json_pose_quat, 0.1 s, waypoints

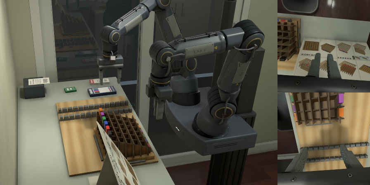R 454 -130 254, 0 1 -100, 100 -1 0, 70. L 389 332 345, 0 0 -100, 1 100 0, 14. Base. Camera 780 1313 987, -27 -84 -47, -96 29 4
{"right": {"position": [0.454, -0.130, 0.254], "rotation": [0.001, -0.710, -0.704, -0.004], "gripper": 0.070}, "left": {"position": [0.389, 0.332, 0.345], "rotation": [0.001, -0.003, -1.000, -0.001], "gripper": 0.014}, "base": [0.000, 0.000, 0.000]}

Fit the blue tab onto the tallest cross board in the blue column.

{"right": {"position": [0.444, -0.163, 0.255], "rotation": [0.003, -0.706, -0.708, 0.000]}, "left": {"rotation": [0.001, -0.003, -1.000, -0.002]}, "base": [0.000, 0.001, 0.000]}
